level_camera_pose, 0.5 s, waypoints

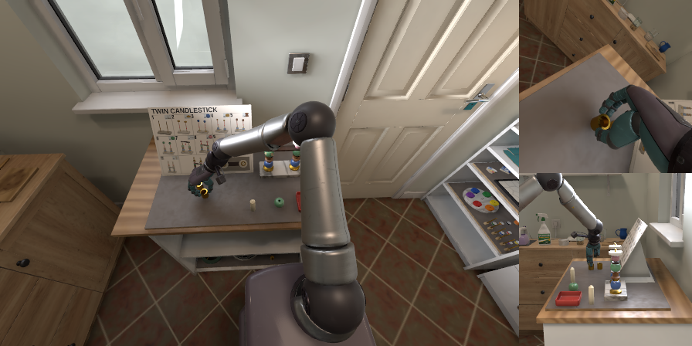R -228 698 453, 0 100 0, -97 0 -23, 27, tips 14 26 124, 23 67 125, 6 69 125, -10 43 56, -22 42 50. Base. Head -4 52. Camera 754, 0 78 62, 100 0 0
R443675363500600500403500477027t500500500i500500500m500500500r500500500l500500500 B500500500 E500500

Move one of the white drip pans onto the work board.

R467653372500600499400500501065t501481500i500520500m501519500r500497507l501497505
